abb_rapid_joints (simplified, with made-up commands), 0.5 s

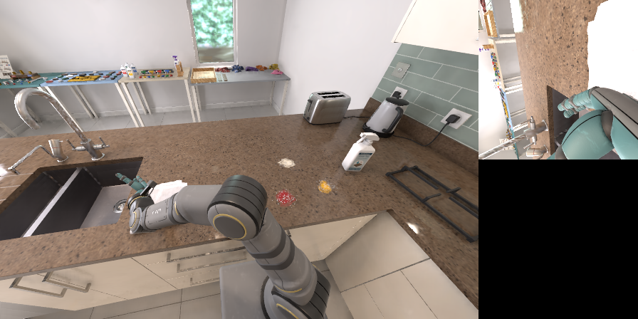R joints -44 31 19 100 -130 44 -71, 454 473 183, 64 68 36, 55 -9 -83, 81, tips 13 -11 103, 18 89 104, 3 90 106. Torso joints 552. Base. Head -9 43. Camera 21 146 619, 72 -12 -68, -16 -99 0
MoveAbsJ [-44.4,31.1,19.3,100.3,-129.8,43.9,-71.0], v10, fine, tool0;
g_MoveTo 80.6;
Set_thumb [12.6,-10.8,103.2];
Set_index [17.8,89.3,104.1];
Set_middle [3.4,89.8,105.5];
Set_torso [551.5];
Set_base [0.0,0.0,0.0];
Set_head [-9.3,43.0];

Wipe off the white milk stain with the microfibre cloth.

MoveAbsJ [-41.2,32.0,22.2,97.9,-119.8,45.6,-56.0], v80, fine, tool0;
Set_thumb [12.5,-11.2,103.4];
Set_index [17.7,89.2,104.2];
Set_middle [3.5,90.0,105.5];
Set_base [-0.2,-0.1,0.0];
